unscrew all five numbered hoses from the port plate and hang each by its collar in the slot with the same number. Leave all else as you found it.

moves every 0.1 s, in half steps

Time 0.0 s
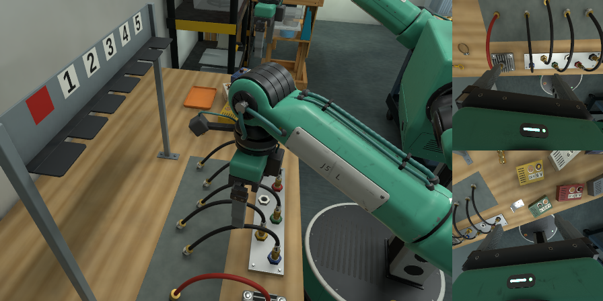C541 R531589469500600500535500594110e595546536 L513610342500600501536500593110e586581291

R503498501 L503498501
L504498503
L503496505498500501500
L501492513496498502500
L502490523496498502500
L504490531495498503500e480482514
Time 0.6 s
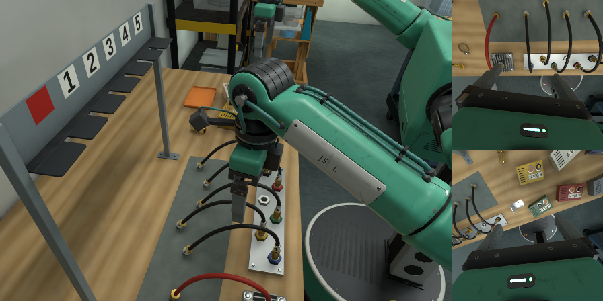C541 R531589469500600500535500594110e595546536 L513609344499600499535501594110e585578292

L503490540493498503500e475484516
L503490549493496503500e468482522
L504492560493496503500e464478526
L507496567493498503500e459482530
L510500577495500504500e454486535
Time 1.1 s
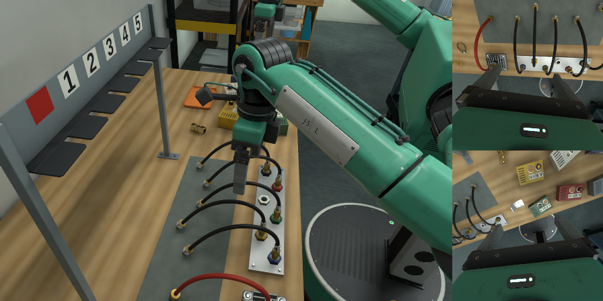C541 R531589469500600500535500594110e595546536 L513608360497600491532509594110e576574298

L512504583497500504500e454492535
L517510589497500504500e447498542
L523516591e447506542
L528520593e446512545
L533522590504502500500e449520546
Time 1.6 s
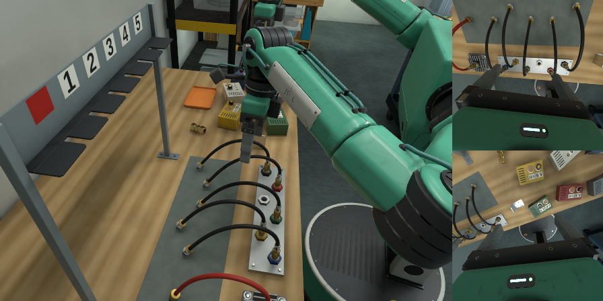C541 R531589469500600500535500594110e595546536 L518611384494599489532512594110e563574309

L536524587506502499500e452528544
L538524582507500497500e455530545
L539522574507500497500e460536541
L540522567507500497500e465534538
L537520556507500497500e472536531
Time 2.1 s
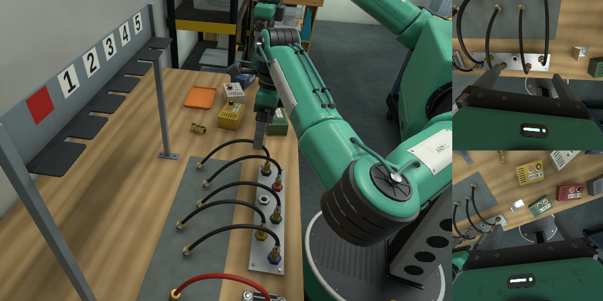C541 R531589469500600500535500594110e595546535 L528618405497600495532506594110e551582320

L534514544507500497500e479534525
L528510536507500497500e483530521
L522508527505500497500e488520517
L515504517504500498500e493510512
L508500507e496508506
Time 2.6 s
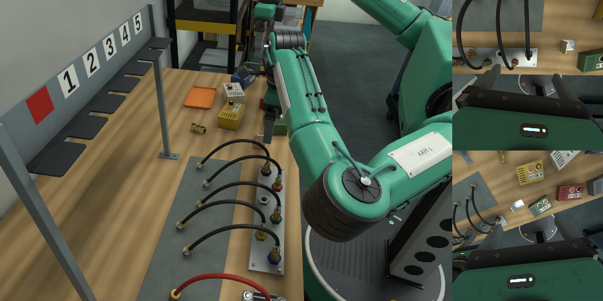C541 R531589469500600500535500594110e595546535 L534622414500600500532500595110e547588325

hold
hold
hold
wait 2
L505498502
L505496502
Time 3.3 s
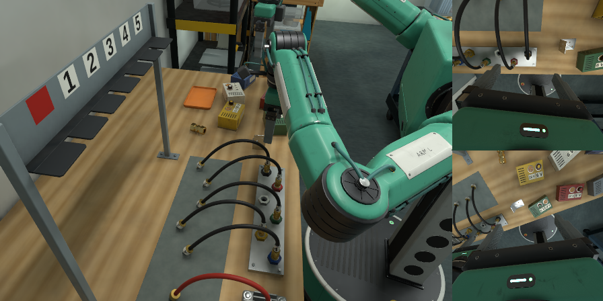C541 R531589469500600500535500594110e595546535 L535622414500600500532500595110e547589325

hold
hold
R506498508 L503500501500502500460
R519498542 L503508501499512498460
R534498577 L503518501499522498460
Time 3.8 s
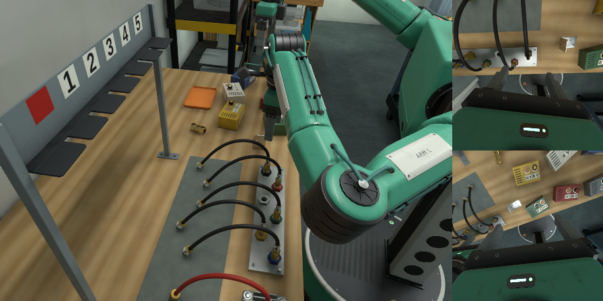C541 R533589474500600500535500594110e597546539 L535623414501600500538500592068e547589325

R540498594 L504524505500524500464
R541498593e547506573 L504532503498524501500
R540498591e550506569 L502548499498522501500
R536498582e548508559 L502558499500516500500
R522500552e528508536 L502540499500508500500
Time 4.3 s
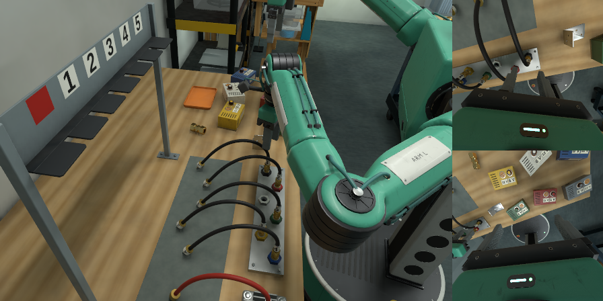C541 R543589499500600499535501594110e611548559 L535635414501600499555500583042e548594324

R508498518
R503498501
hold
hold
hold
R505498502
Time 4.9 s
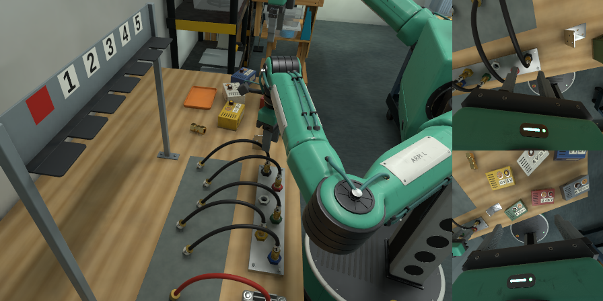C541 R543589499500600500535500594110e612548561 L535636415500600499555500583042e548595324

R505496502
hold
hold
hold
L503536501500516500500
L504572500502532499500
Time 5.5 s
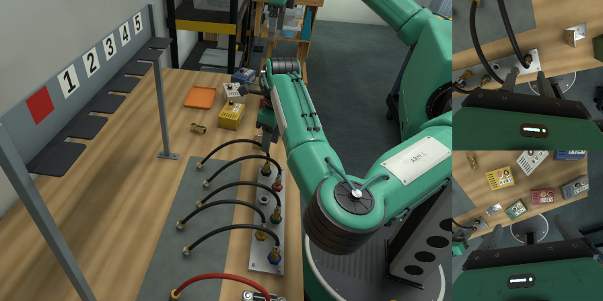C541 R544588500500600500535500594110e612548561 L535639415500600499559500581042e548596324

L504578500503536501500
L503568501501536502490
L503554501500536500500
L503538501500542500488
L503520501500568500500e498498501
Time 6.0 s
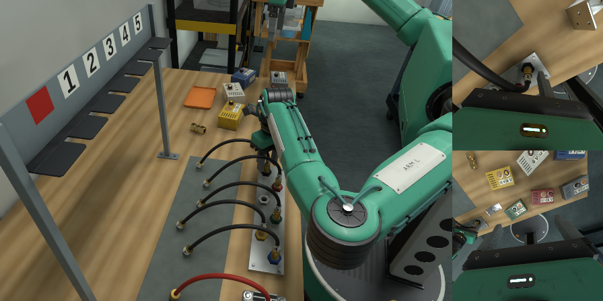C541 R543588499500600500535500594110e612548561 L535657414500600500584500554041e550603323

L503504501500594500500
L503498501500604500500
L502498499500602500500
L502498499500564500500
hold
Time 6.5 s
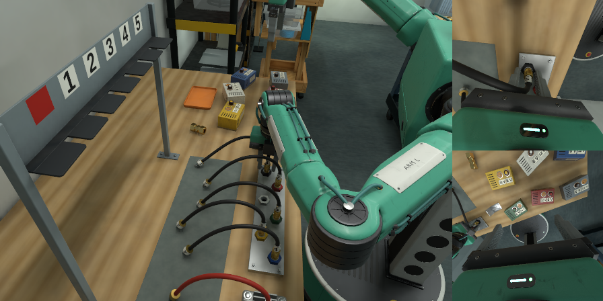C541 R543588499500600500535500594110e612548561 L535658414501600500597500474030e550602322

hold
L503498501498500501500
hold
L503498501501492502470
L503498501501454502500
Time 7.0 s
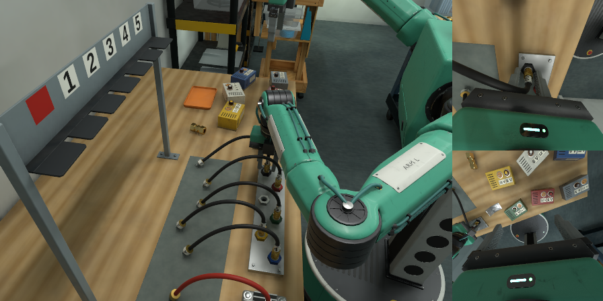C541 R543588499500600500535500594110e612548561 L535658414500600500597500474030e550602323

L503498501500414500500e497498504
L501500502500394500500
L501500502501390502500
L501500502499390503500
L501500502500390500500
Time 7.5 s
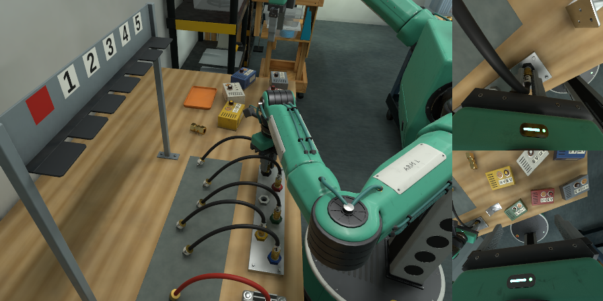C541 R544588499500600500535500594110e612549561 L535657414500600500577500564017e550603323

L501500502501390502500
L501500502499390503500e497500504
L501500502501390502500
L501500502501390502500
L501500502499390503500
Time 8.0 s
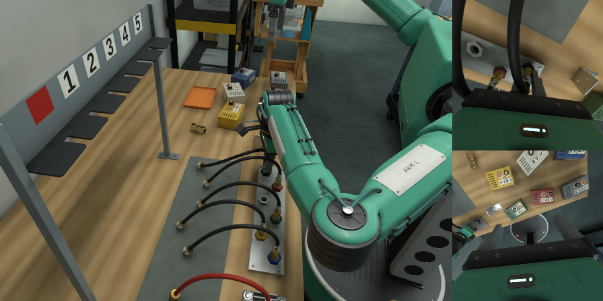C541 R544588499500600500535500594110e612548561 L535657414501600500493500600017e550604323

L501500502499390503500
L500500500501390502500e500506504
L500500500501396502500
L500500500498422501500
L500500500498460501513
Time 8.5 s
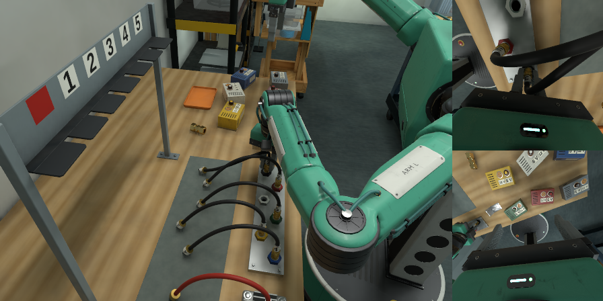C541 R544588500500600500535500594110e612548561 L535657414501600500410501544017e550606323

L501500502501522502500
L501498502500580500500e496492502
L503498501500606500500
L503498501500610500500
L503498501498608501500
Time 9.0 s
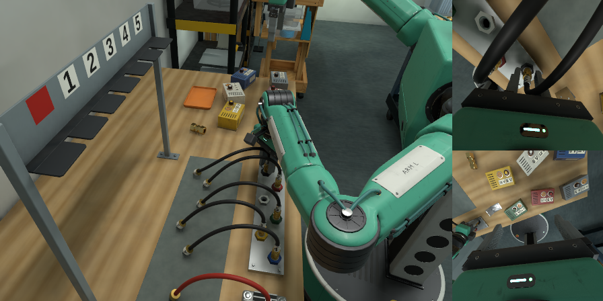C541 R544588499500600500535500594110e612549561 L535658414500600501455500589030e550605323

L502498499498610501500e497494504
L502498499499610498500
L503498501499608498500
L503498501500610500500e497494504
L501498502500610500500
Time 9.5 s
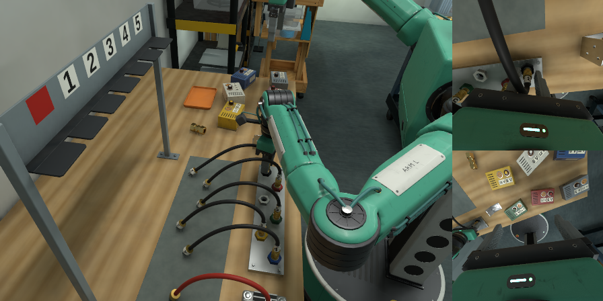C541 R543588499500600500535500594110e612548561 L535657414500600500555500583030e550604323

L501498502500610500500
L503500501500610500500e497492504
L503500501500610500500
L503498501498604501500
L502498499497578499500
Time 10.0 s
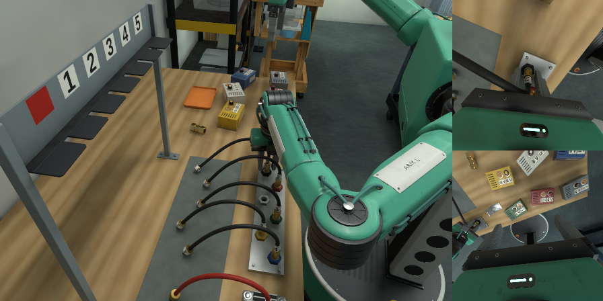C541 R543588499500600500535500594110e612548561 L535658414500600500600500496030e550602323

L503498501499542498470
L503498501500478500500
L503498501499418503500
L500498500499394503500e498500501
L500498500501390502500
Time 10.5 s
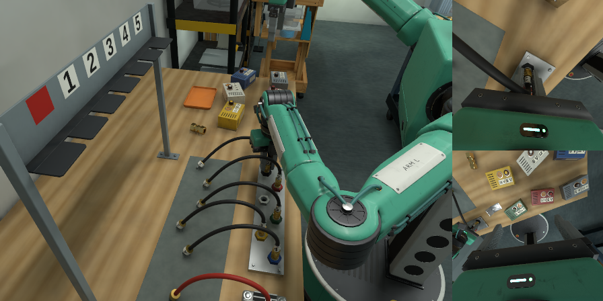C541 R544588499500600500535500594110e612548561 L535658414500600500596500528017e550602323

L500498500501390502500
L502498499501392502500
L503498501501392502500e499502503
L503498501499390503500
L503498501499390503500
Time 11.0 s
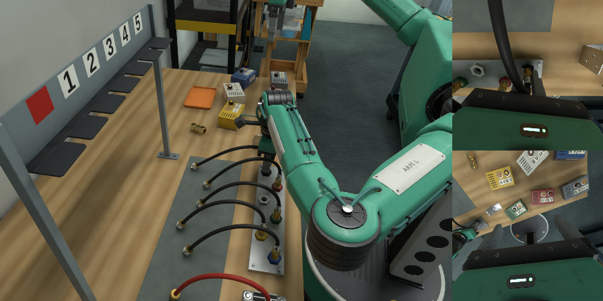C541 R543588499500600500535500594110e612548561 L535657414501600500523500597017e550604323

L503498501501392502500
L503498501501392502500e499502503
L503498501498392501500
L501500502499390503500
L501500502499398503500
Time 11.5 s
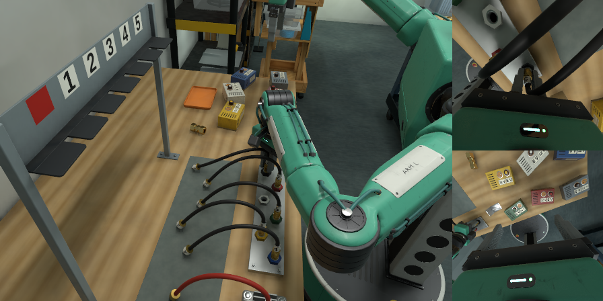C541 R544588499500600500535500594110e612548561 L535657414500600500428500569017e550605323

L501500502500422500500
L501500502501452502500
L501500502501478502500
L501500502500492500500
hold
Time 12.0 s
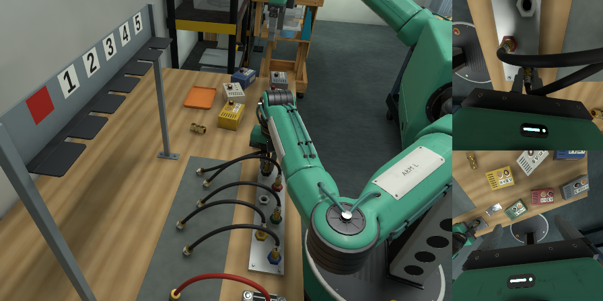C541 R544588499500600500535500594110e612548561 L535657414501600500406501533017e550606323

hold
L501500502500548500513e497494504
L501500502500594500500
L503498501500610500500
L503498501500610500500
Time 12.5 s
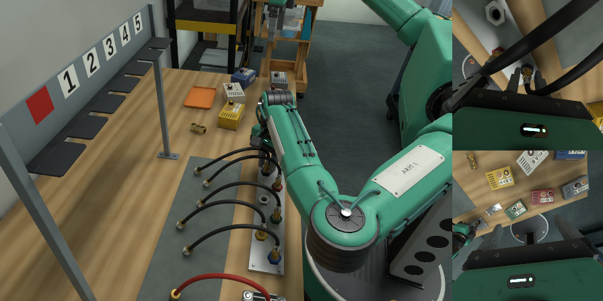C541 R543588500500600500535500594110e612548561 L535657414500600500438500579030e550605323

L503498501500608500500e496490502
L503498501500608500500
L502498499500610500500
L503498501500608500500
L503498501500610500500
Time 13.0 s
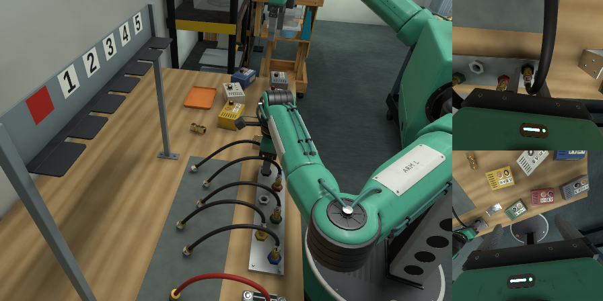C541 R543588499500600500535500594110e612549561 L535658414500600500527500596030e550604323

L503498501500610500500e497492504
L501498502498608501500
L501498502498610501500
L502498499499610498500
L502498499499602498500e498494501
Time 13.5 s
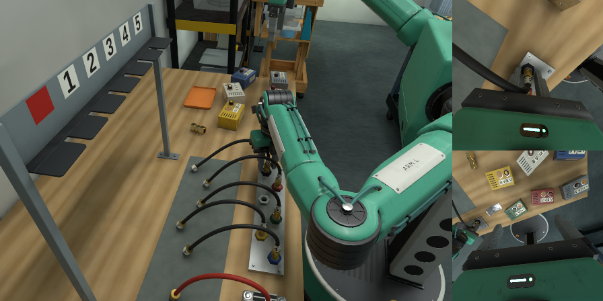C541 R543588499500600500535500594110e612548561 L535658414500600500599500515030e550603323

L503498501500578500500
L503498501500542500470
L503498501500476500500
L503498501498418501500
L503498501499394503500e497502504
